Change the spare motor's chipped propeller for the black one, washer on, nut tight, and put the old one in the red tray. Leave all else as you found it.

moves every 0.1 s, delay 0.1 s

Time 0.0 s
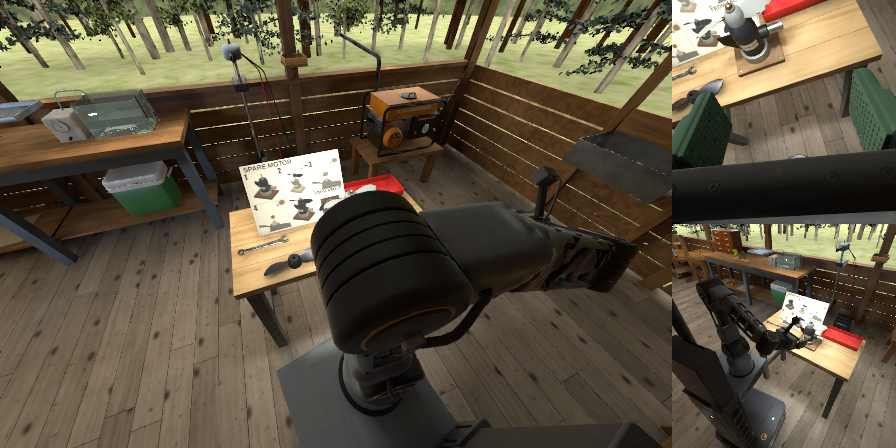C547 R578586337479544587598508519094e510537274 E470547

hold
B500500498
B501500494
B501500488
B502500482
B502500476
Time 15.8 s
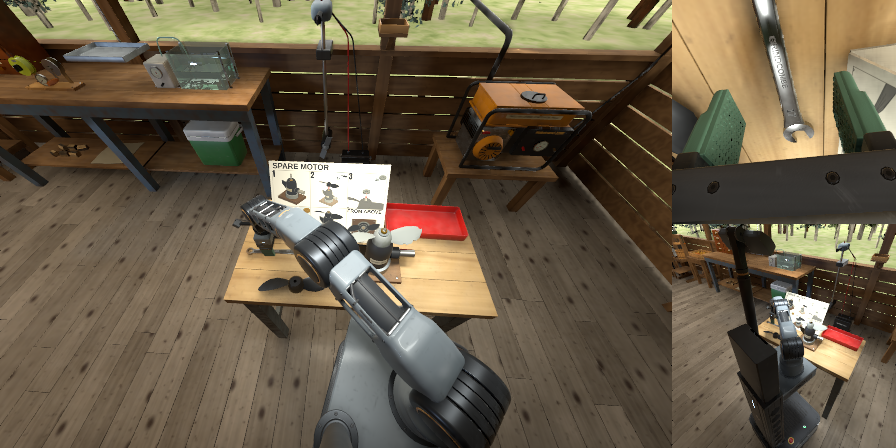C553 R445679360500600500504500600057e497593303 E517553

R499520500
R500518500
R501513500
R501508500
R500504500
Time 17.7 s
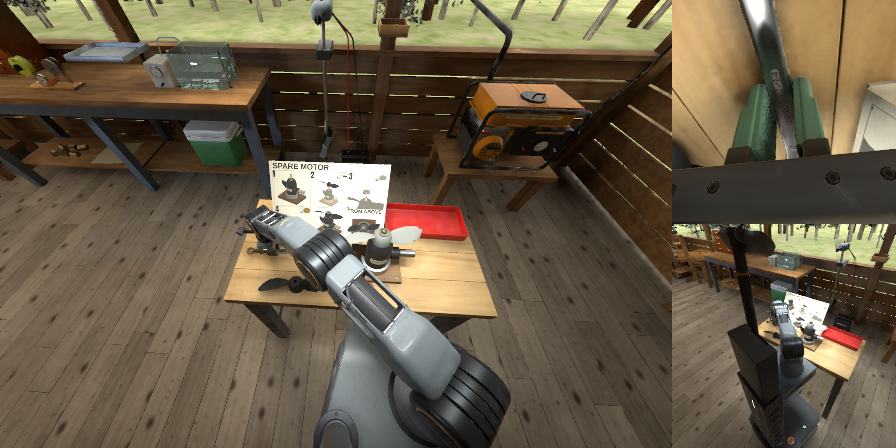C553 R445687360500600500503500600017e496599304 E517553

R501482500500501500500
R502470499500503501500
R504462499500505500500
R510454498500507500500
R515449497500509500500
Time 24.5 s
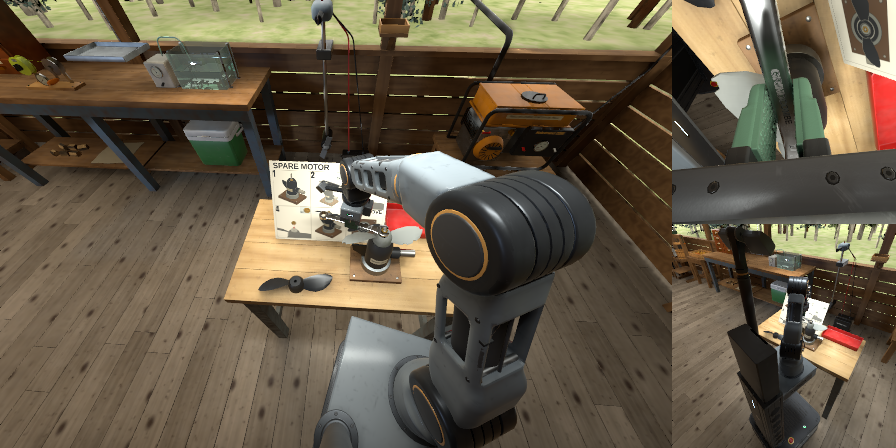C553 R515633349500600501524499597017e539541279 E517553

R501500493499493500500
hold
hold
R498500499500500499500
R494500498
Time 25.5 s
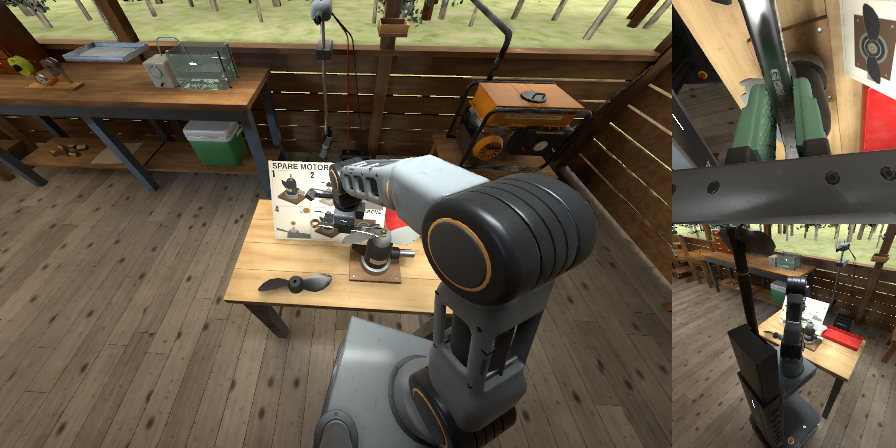C553 R508631347500600500518500598017e537541278 E517553

R472483509500499501500
R461489513
R451497515500498500500
R447508515500497500500
R447517513500496500500
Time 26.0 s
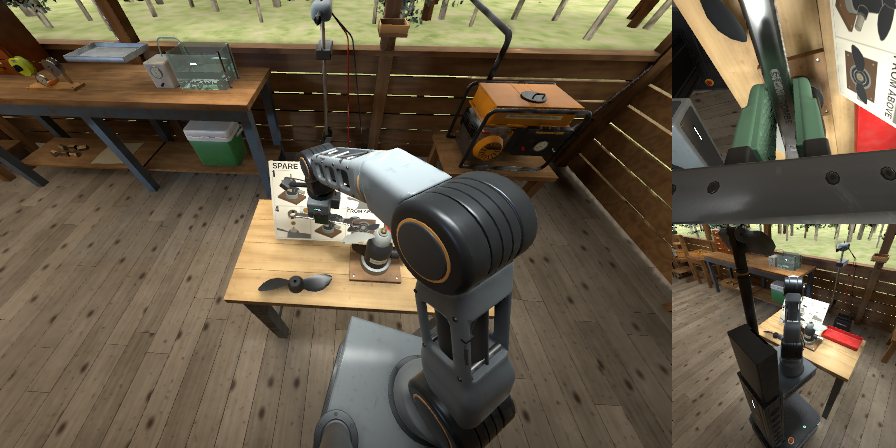C553 R486628354500600500515500599017e526548286 E517553

R450526510500496500500
R453533508500496501500
R457538506500497501500
R461541505501497501500
R465545504501497501500
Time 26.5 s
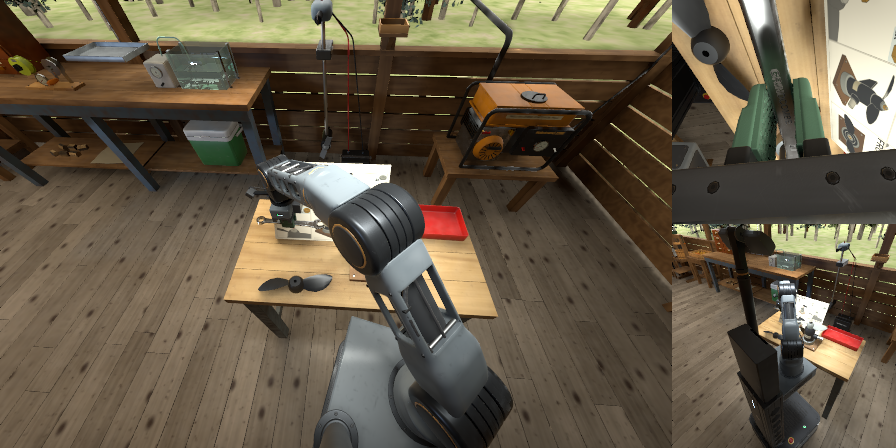C553 R463644358501600499509501600017e510565297 E517553

R468548503500497500500
R472550502500497500500
R476552501501497501500
R482550500501498501500
R488546500
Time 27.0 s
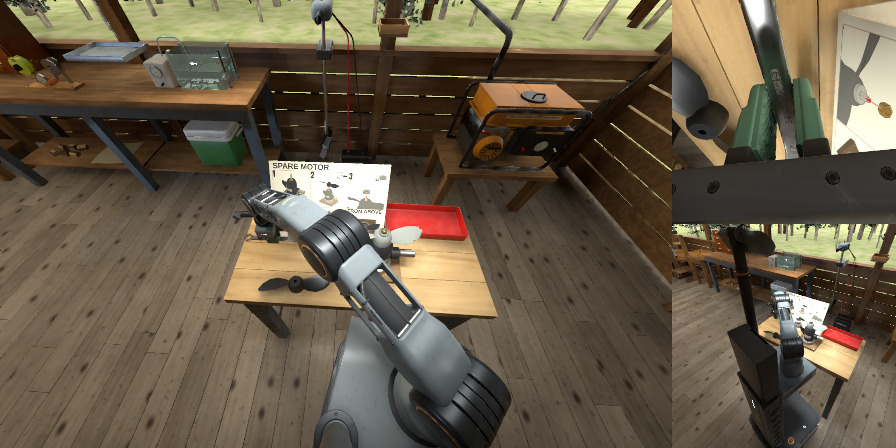C553 R447673359500600500504500600017e499588302 E517553

R493538500
R498527500
R500516500
R501510500
hold
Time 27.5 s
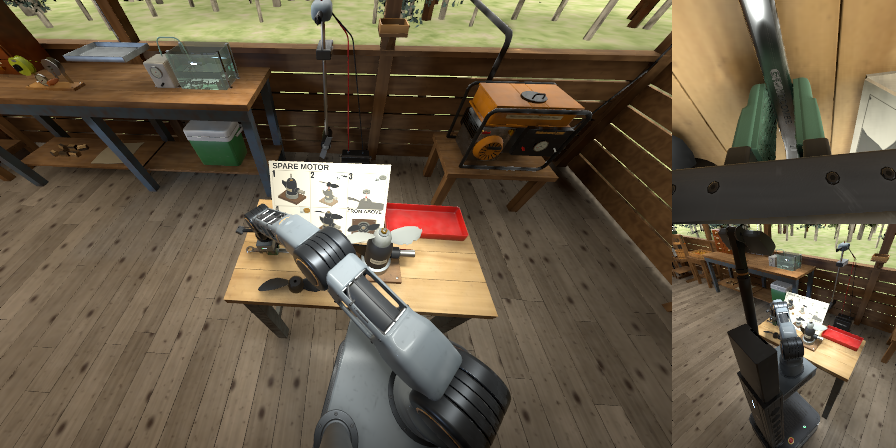C553 R445686359500600500503500600017e496598304 E517553

R500501501
hold
R501500500
hold
hold
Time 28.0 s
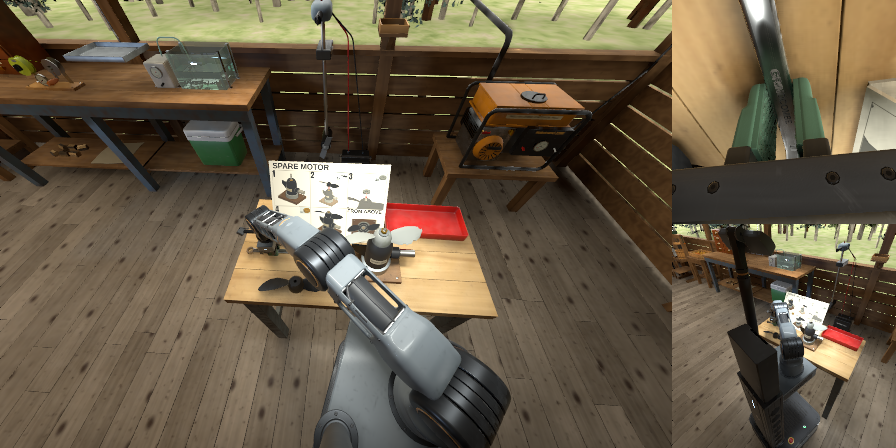C553 R445687360500600500503500600017e496598304 E517553

R500500500500500500519
hold
hold
hold
hold
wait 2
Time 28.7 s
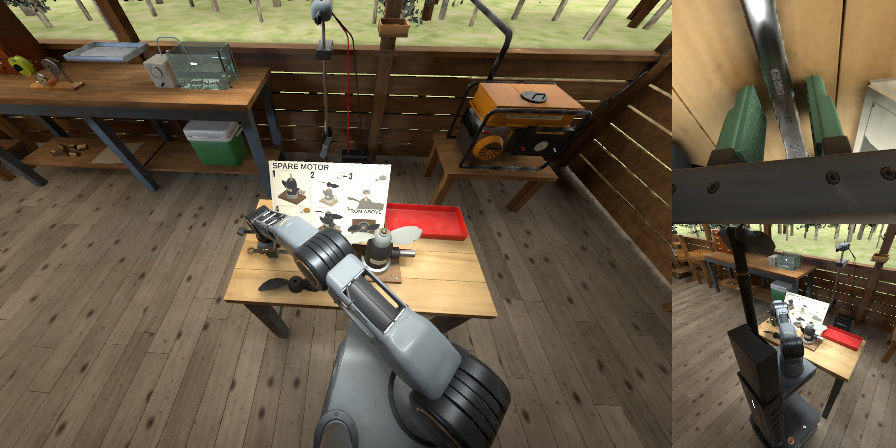C553 R445687360500600500503500600036e496599304 E517553

hold
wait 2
R500490500500500501500
R500479500500501503500
R504466501499504511500
R508458502497506520500
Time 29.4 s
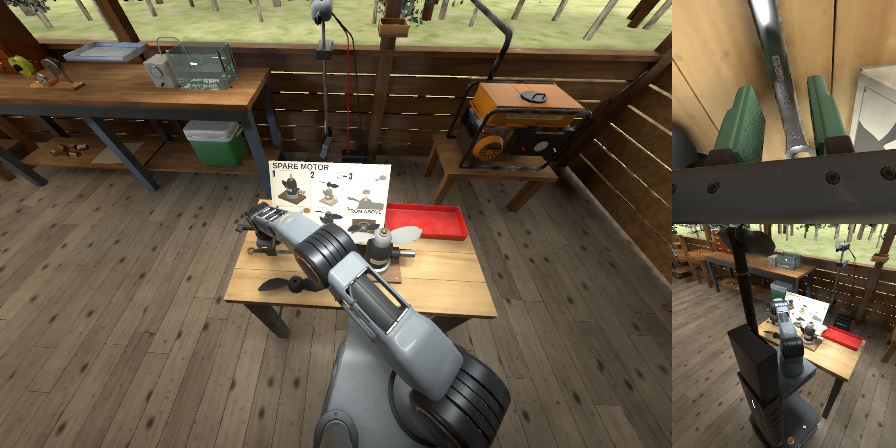C553 R446679360493600500506501600036e499590303 E517553

R514453503496508528500
R520454503495510531500
R527455504495511531500
R531457504496511530500
R536459503496512527500
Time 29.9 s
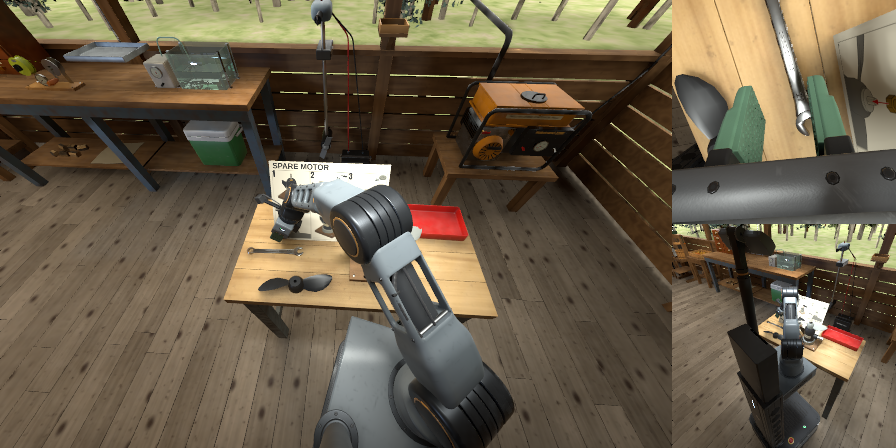C553 R457655361442581500520514597036e519564301 E517553

R541460501495512523500
R545462499495512516500
R548466498496512509500
R550470496496512504500
R551473495495512500497
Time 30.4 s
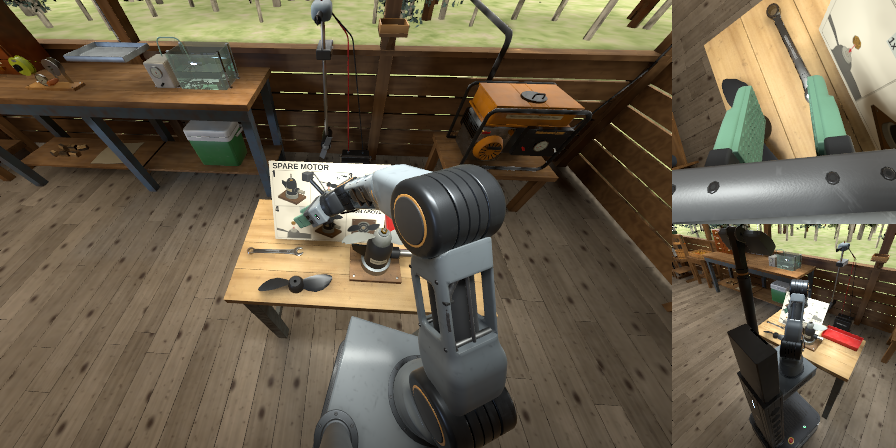C553 R484634359424564513539528588036e537548292 E517553

R554477493495512496500
R555480491494513491500
R556484489492513483500
R557488487491513476500
R555492486489512471500
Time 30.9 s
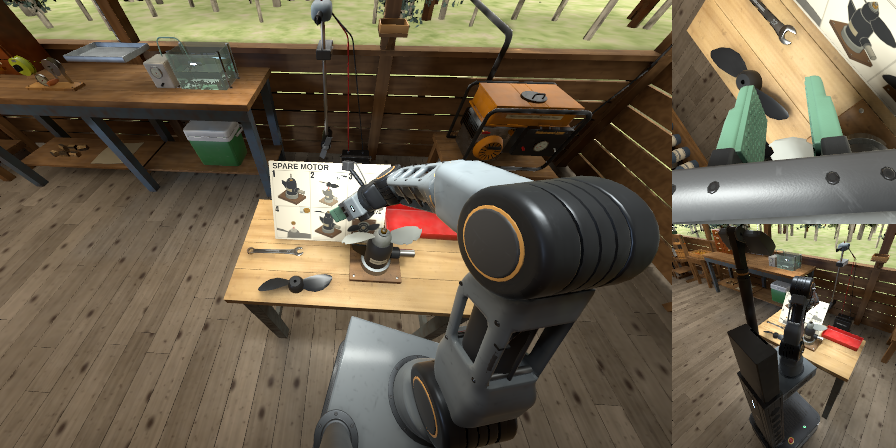C553 R511625354444581520563525574033e547538274 E517553

R552494486487512469500
R550497486486512468500
R547499485486511470500
R538502488489508477500
R526503492493505485500
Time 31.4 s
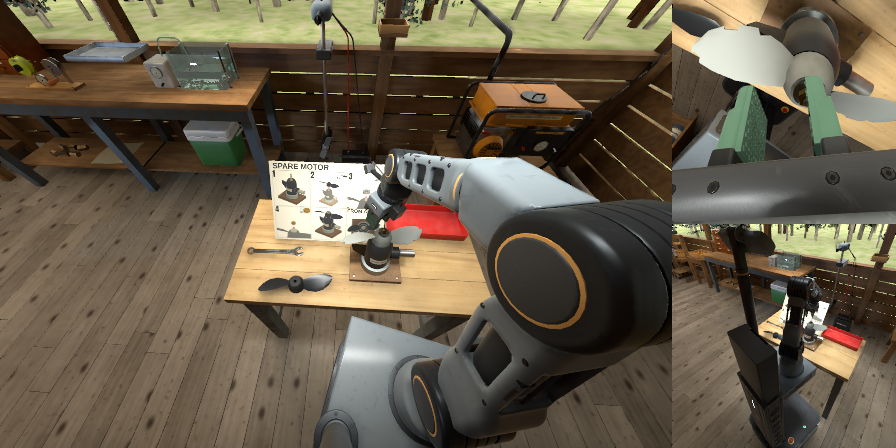C553 R537624345495600503583503556033e547537268 E517553

R514503496496503491500
R505501499498501496500
hold
hold
R499507500500499500494
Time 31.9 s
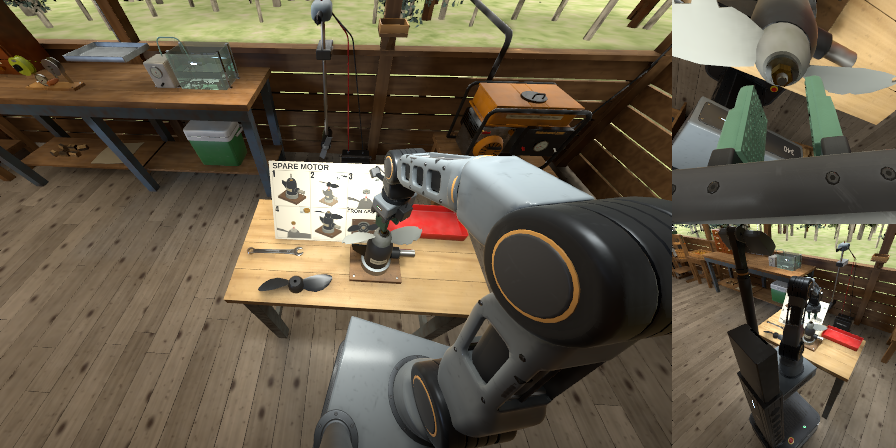C553 R539624344500600500584500554033e547537269 E517553

R499514500500498500493
R499518500
R500517499500499500500
R500514499
R500509500
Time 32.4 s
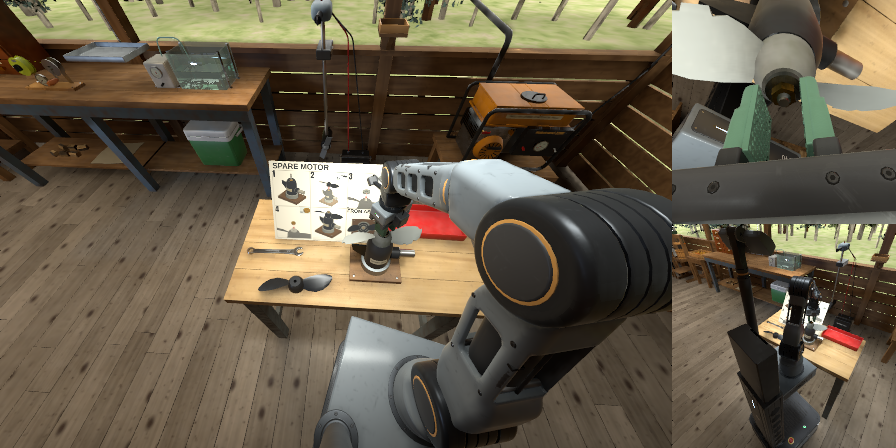C553 R539633344500600500583500556026e547538272 E517553

R500504500
hold
R500500500
hold
R500500501500500500486
hold
R500500500
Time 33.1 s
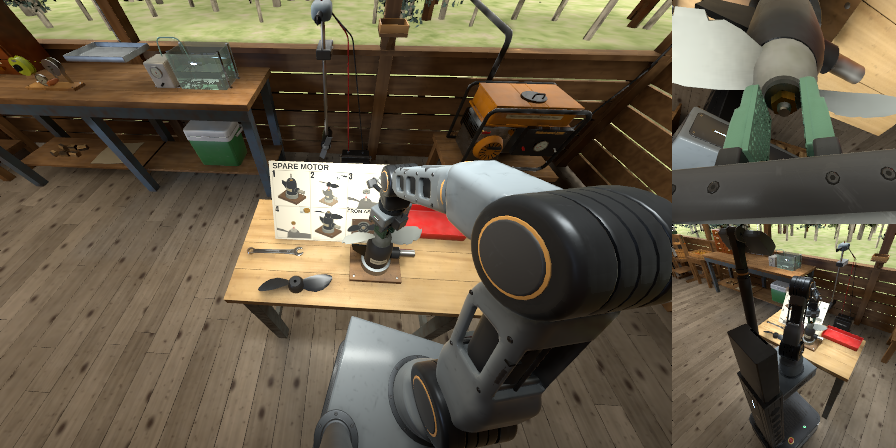C553 R538634344500600500583500556026e547538273 E517553

hold
hold
hold
R500500500500496500500
R500500500500476500495
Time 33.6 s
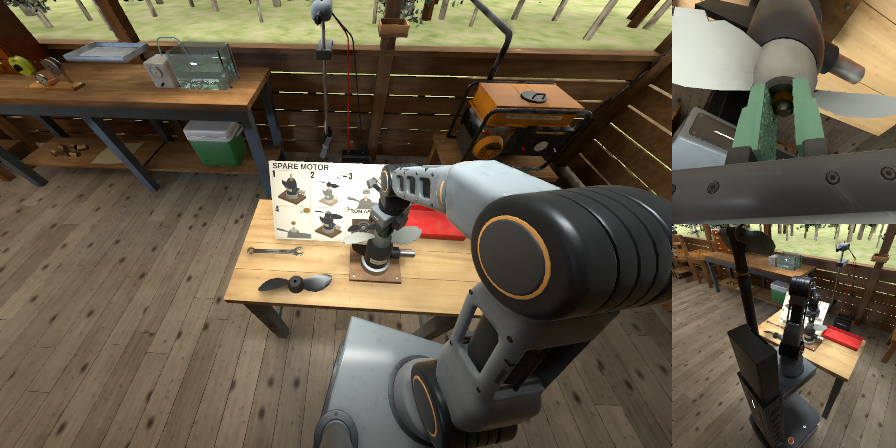C553 R538634344500600500582500558016e547538273 E517553

R500500500500455499500
R500500500501444499500
R500500500501442500500
R500500500500442500500
R500500500500442499500
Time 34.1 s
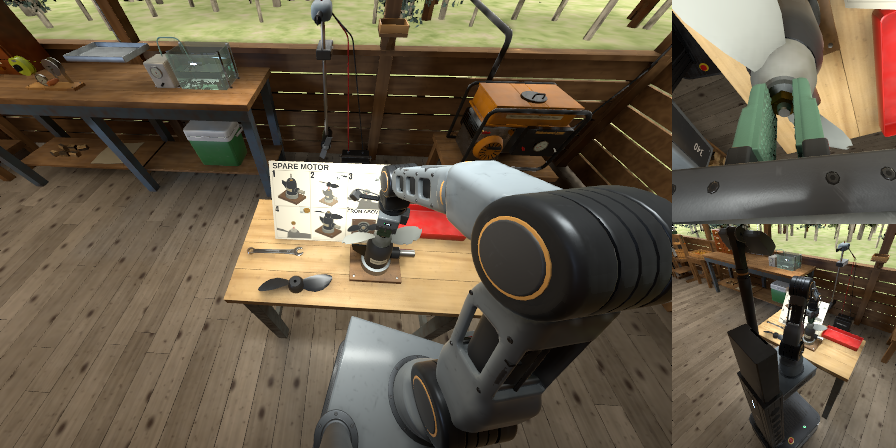C553 R538634344500600500509500600016e547538273 E517553

R500500500500442499500
R500500500500442500500
R500500500500442500500
R500500500501442500500
R500500501501442500500
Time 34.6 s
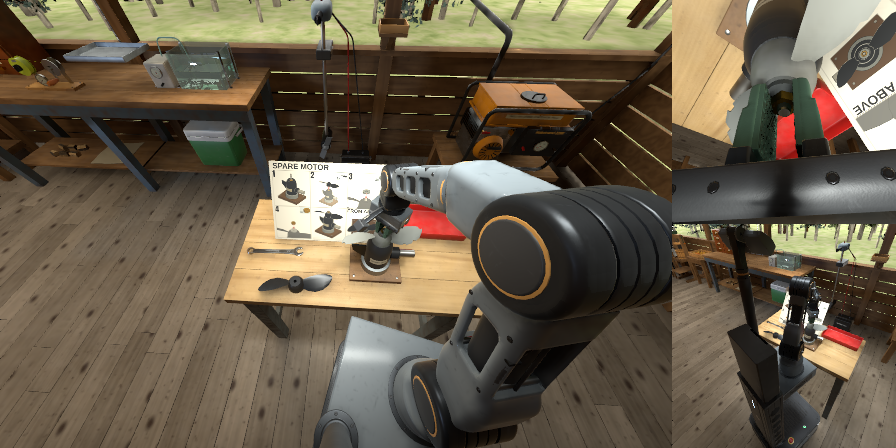C553 R538634344500600500416500555016e547538273 E517553

R500500501501443499500
R500500501501443499500
R500500501500442499500
R500500501500442499500
R500500501501442500500
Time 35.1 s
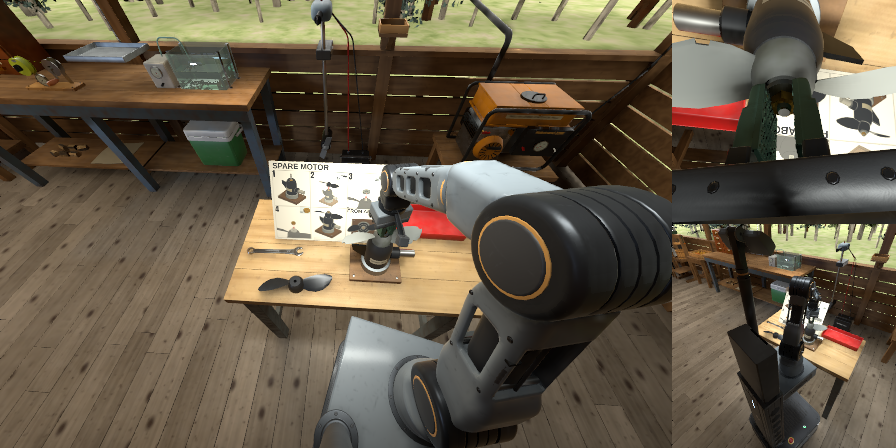C553 R539634344500600499412500453016e547538273 E517553

R500500500501442500500
R500500500501442499500
R500500500501442499500
R500500500500443499500
R500500500500442500500
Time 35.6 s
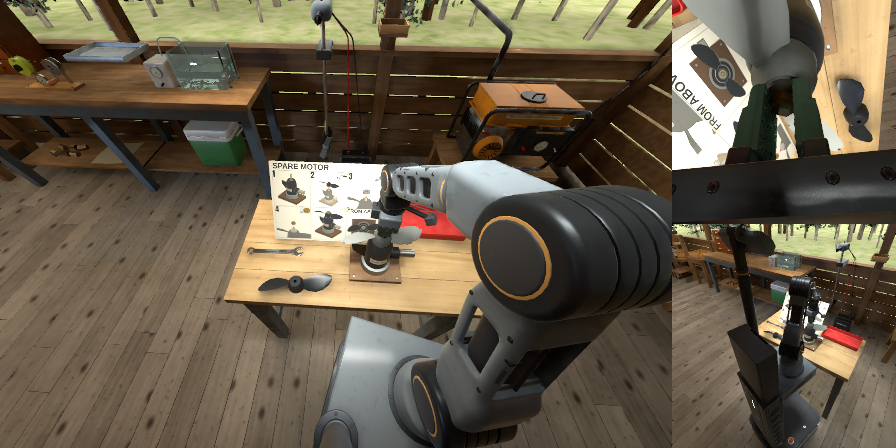C553 R539633344500600500511500401016e547538273 E517553

R500500500501442500500
R500500500501442500500
R500500500500442499500
R500500500500443499500
R500500500501446500500
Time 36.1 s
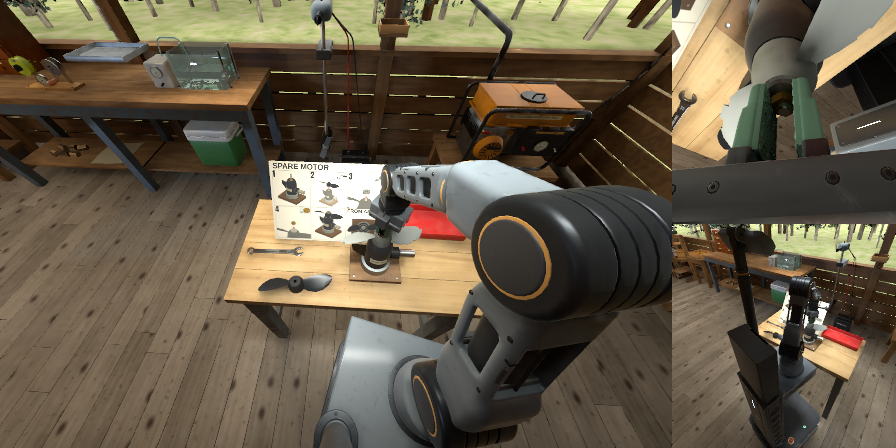C553 R539633344500600500588500453016e547538273 E517553

R500500500501466500500
R500500500500488500500
hold
hold
R500500500500500500510
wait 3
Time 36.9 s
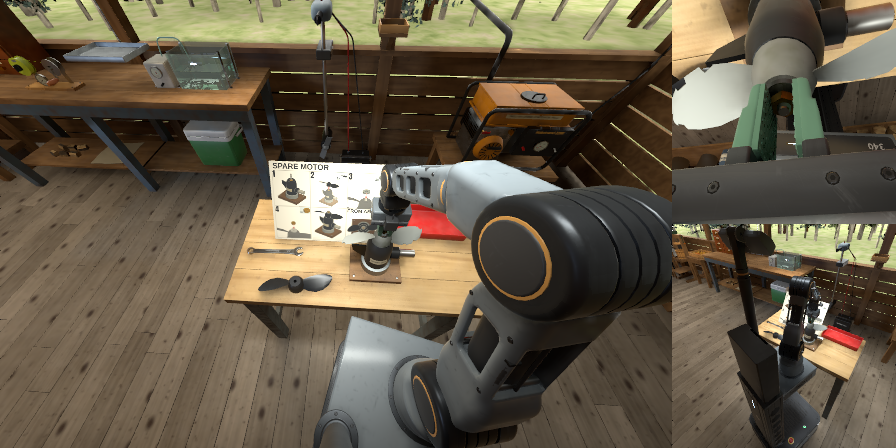C553 R539633344500600500600500492016e547538273 E517553

hold
hold
R500500500500504500500
R500500500500524500500
R500500500500546500500
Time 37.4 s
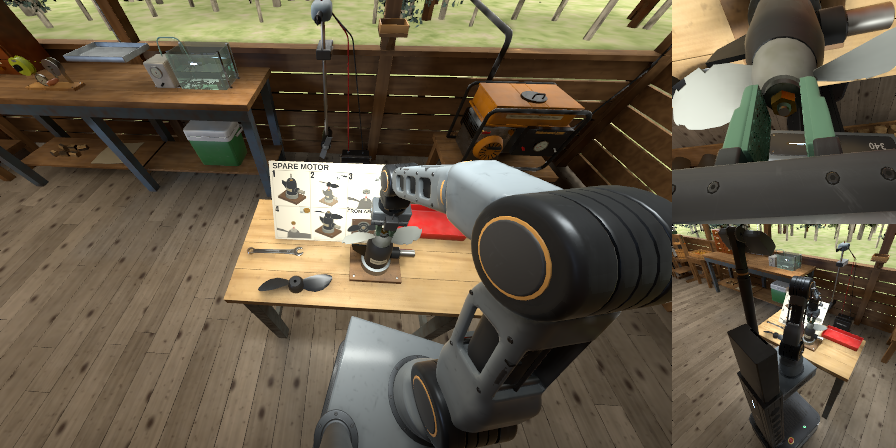C553 R538633344500600500598500478026e547538273 E517553

R500500500500557500500
R500500500500558501500
R500500500500558501500
R500500500499559501500
R500500500499559500500
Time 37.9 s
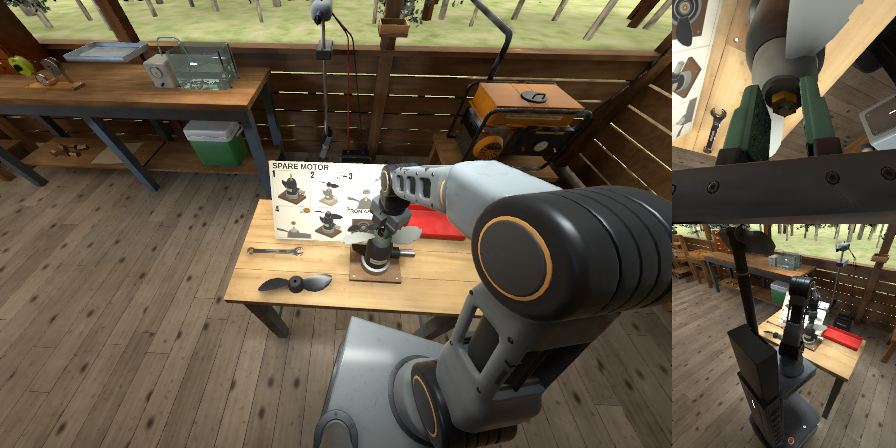C553 R538633344500600500537500407026e547538273 E517553

R500500500500558500500
R500499500500558500500
R500499500500558501500
R500500500500558501500
R500500500499559501500
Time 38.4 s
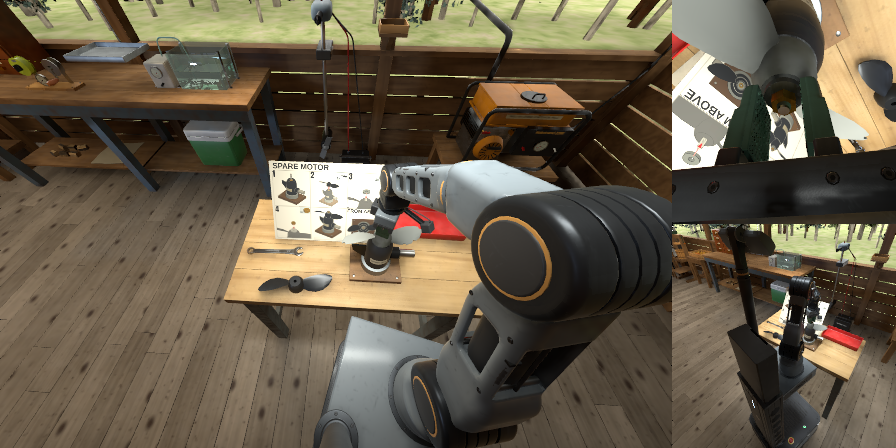C553 R538633344500600500427500431026e547538273 E517553

R500500500499559501500
R500500500500558500500
R500500500500558500500
R500500500500559501500
R501500500500559501500
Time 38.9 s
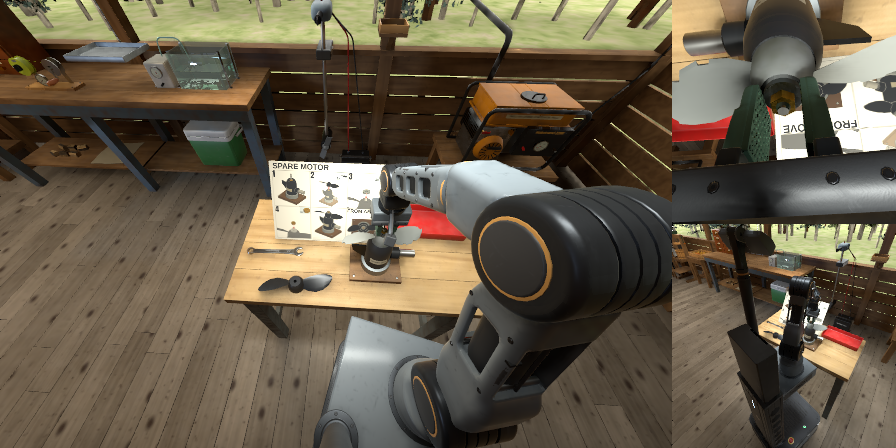C553 R538633344500600500403500522026e547538273 E517553

R501500500499558500500
R500500500499559500500
R499500500500559501500
R500500500500558501500
R500500500500558500500
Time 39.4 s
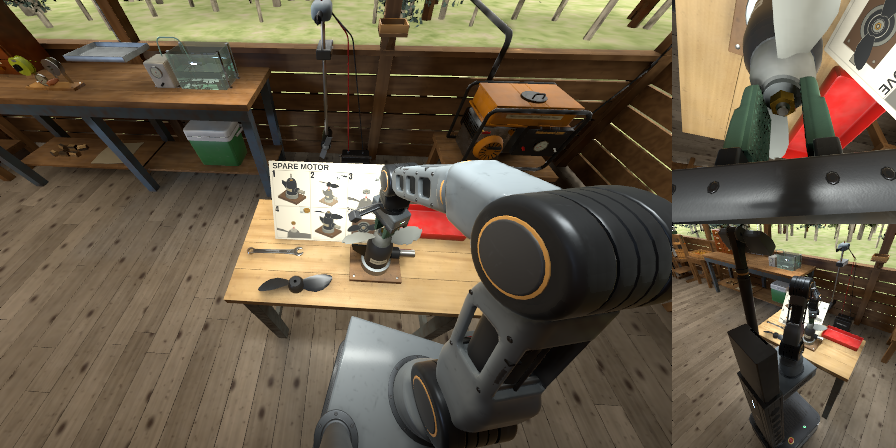C553 R538633344500600500475500597026e547538273 E517553

R500500500500558500500
R500500500500555501486
R500500500500535501500
R500500500500512500500
hold
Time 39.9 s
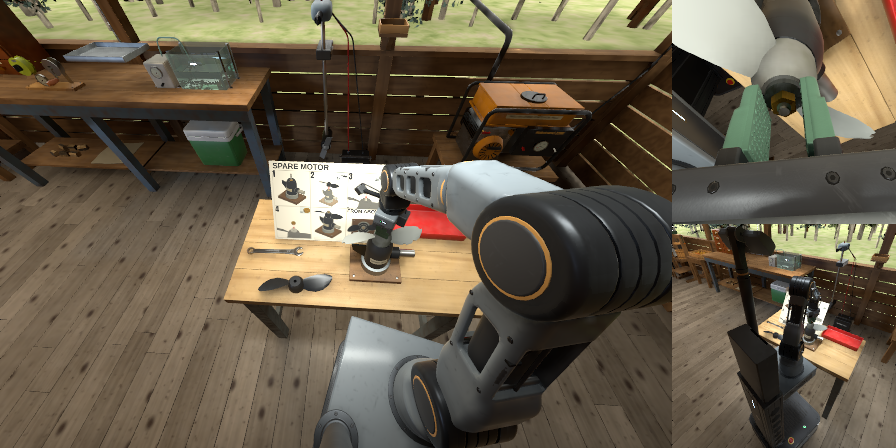C553 R538633344500600500556500583026e546538273 E517553

hold
hold
R500500500500496500500
R500500500500476500500
R500500500500454500495
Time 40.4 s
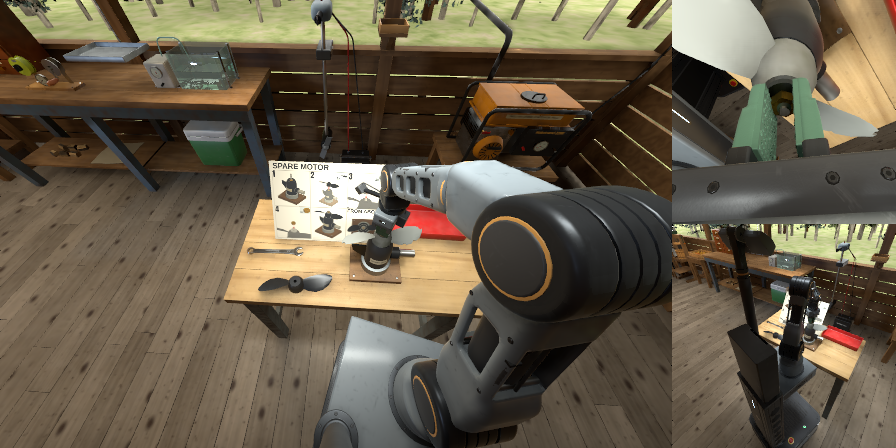C553 R538633344500600500543500590016e547538273 E517553

R500500500500444499500
R500500500500442499500
R500500500500441500500
R500500500500441500500
R500500501501442500500
